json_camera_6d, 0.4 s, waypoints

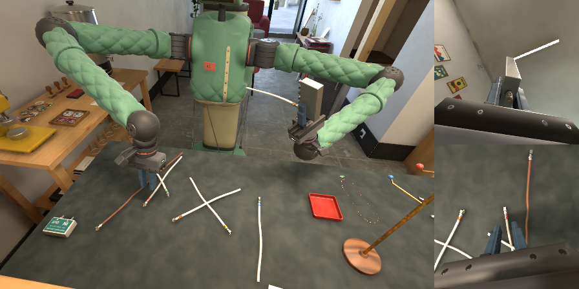R -225 132 670, -9 88 46, -96 -21 21, 22. L 254 -115 584, -31 -62 -72, 81 -57 14, 22. Camera 1407, 3 -76 -65
{"right": {"position": [-0.225, 0.132, 0.670], "rotation": [-0.279, 0.418, -0.865, -0.956, -0.209, 0.207], "gripper": 0.022}, "left": {"position": [0.254, -0.115, 0.584], "rotation": [0.502, 0.536, -0.679, 0.807, -0.573, 0.143], "gripper": 0.022}}

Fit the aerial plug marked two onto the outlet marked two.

{"right": {"position": [-0.233, 0.184, 0.685], "rotation": [-0.351, 0.396, -0.849, -0.929, -0.262, 0.262], "gripper": 0.022}, "left": {"position": [0.254, -0.116, 0.583], "rotation": [0.501, 0.536, -0.679, 0.807, -0.572, 0.144], "gripper": 0.000}}
